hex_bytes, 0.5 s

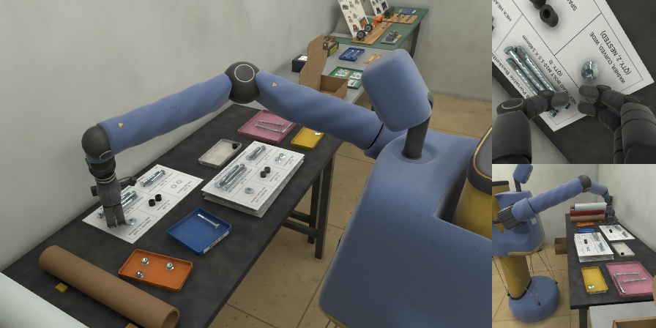R -445 859 1000, -7 98 17, 32 19 -93, 12, tips 0 -18 158, 15 16 160, -15 17 160. Base. Camera 881, -1 55 83, 100 2 0

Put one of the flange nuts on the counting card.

83B8158837FB81F888EA9800800800800800800800800800800800800
